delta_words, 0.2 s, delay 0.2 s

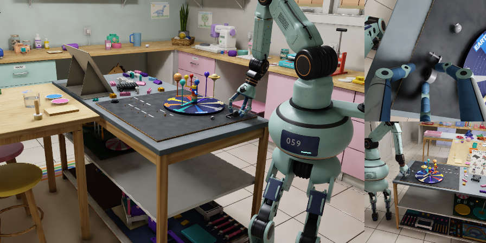R 289 537 1655, -36 92 -14, -50 -6 86, 47, tips 0 -32 146, 27 16 146, -27 16 147. Base. Camera 1331, 1 34 94, 100 -2 0

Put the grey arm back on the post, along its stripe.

R down 1 tipaway 0 close 9t500504500i496498500m504497500
